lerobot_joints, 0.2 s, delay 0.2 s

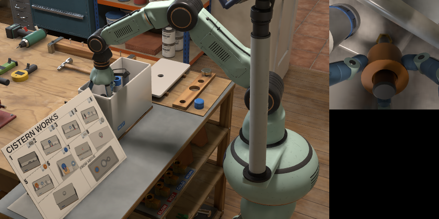R joints -9 38 79 0 58 -80, 585 93 155, 1 1 -100, 2 100 1, 47, tips 0 -30 146, 27 16 146, -29 17 147. Torso joints 316. Base. Camera -378 1398 1162, 39 -74 -55, -88 -47 -1
{"j1.pos": -8.9, "j2.pos": 38.2, "j3.pos": 78.5, "j4.pos": -0.3, "j5.pos": 57.8, "j6.pos": -79.9, "grip.pos": 33, "thumb_x.pos": 0.0, "thumb_y.pos": -30.4, "thumb_z.pos": 146.1, "index_x.pos": 26.7, "index_y.pos": 15.9, "index_z.pos": 146.2, "middle_x.pos": -28.8, "middle_y.pos": 16.6, "middle_z.pos": 146.6, "t1.pos": 315.6, "forward.pos": 0.0, "left.pos": 0.0, "turn_left.pos": 0.0}

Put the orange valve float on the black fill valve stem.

{"j1.pos": -8.9, "j2.pos": 39.2, "j3.pos": 79.3, "j4.pos": -0.3, "j5.pos": 55.9, "j6.pos": -79.9, "grip.pos": 23, "thumb_x.pos": 0.0, "thumb_y.pos": -18.4, "thumb_z.pos": 142.0, "index_x.pos": 10.6, "index_y.pos": 7.9, "index_z.pos": 140.2, "middle_x.pos": -11.4, "middle_y.pos": 6.0, "middle_z.pos": 139.6, "t1.pos": 315.7, "forward.pos": -0.1, "left.pos": -0.1, "turn_left.pos": 0.0}
